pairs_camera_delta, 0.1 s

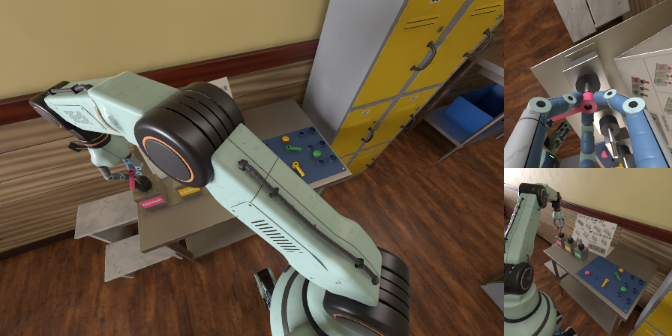R -377 13 599, 0 55 84, 55 -70 46, 17, tips 0 -16 146, 15 8 146, -15 8 147. Base. Head -21 57. Camera 703, 0 -55 -84

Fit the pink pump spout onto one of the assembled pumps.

position x=+0 y=+6 z=+9 grip=-15 thumb thumb_x=+0 thumb_y=+12 thumb_z=-6 index index_x=-16 index_y=-7 index_z=-8 middle middle_x=+18 middle_y=-10 middle_z=-11 | base forward=+0 left=+0 turn_left=+0.0
